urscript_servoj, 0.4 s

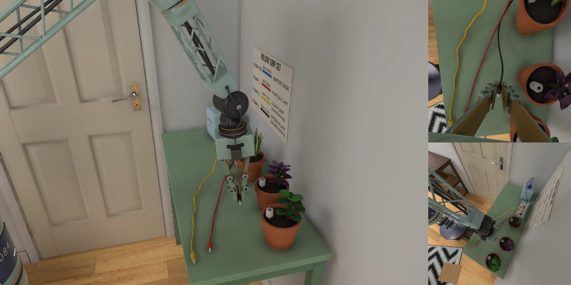R joints -8 51 101 -4 23 111, 840 111 97, 8 -1 -100, 98 -16 8, 13. Torso joints 232. Camera 572 -754 776, 19 86 -47, 97 -22 -3
servoj([-0.1464, 0.8962, 1.7687, -0.0660, 0.4002, 1.9384])
rq_move(236)
set_torso([0.232])

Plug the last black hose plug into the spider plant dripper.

servoj([-0.0953, 0.8423, 1.8566, 0.5202, 0.3002, 1.4227])
rq_move(255)
